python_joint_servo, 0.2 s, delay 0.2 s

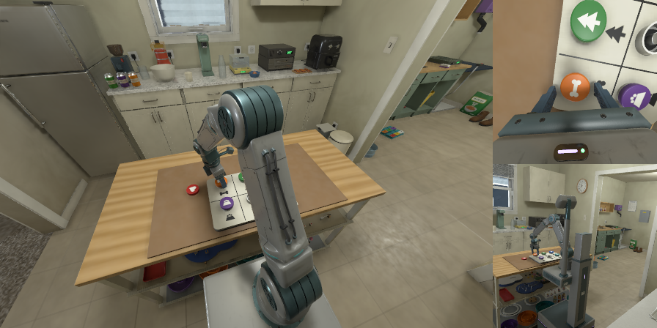R joints -9 27 7 109 -17 46 103, 526 87 63, 4 -15 -99, -97 -26 0, 74. Torso joints 415. Base. Camera 3 125 651, 69 -22 -69, -30 -95 0
arm.servo_j([-0.155, 0.463, 0.128, 1.911, -0.301, 0.800, 1.795])
arm.gripper.move(0.074)
torso.move(0.415)
base.move(0.000, 0.000, 0.000)

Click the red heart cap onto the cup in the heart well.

arm.servo_j([-0.219, 0.502, 0.188, 1.761, -0.197, 0.911, 1.819])
base.move(0.000, 0.000, -0.001)
